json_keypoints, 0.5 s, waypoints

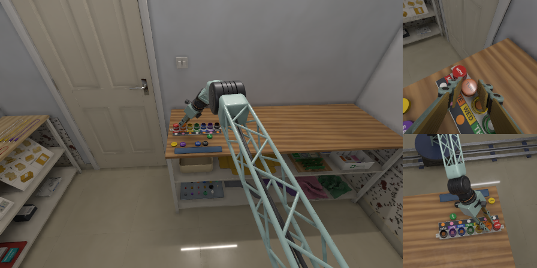R 1216 270 71, 38 44 -81, 76 -65 0, 42. Camera 65 204 870, 78 -5 -62, -6 -100 0
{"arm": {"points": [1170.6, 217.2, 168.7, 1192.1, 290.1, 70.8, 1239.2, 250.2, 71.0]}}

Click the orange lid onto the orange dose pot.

{"arm": {"points": [1170.7, 216.3, 178.9, 1195.1, 285.9, 80.8, 1234.7, 252.4, 80.6]}}
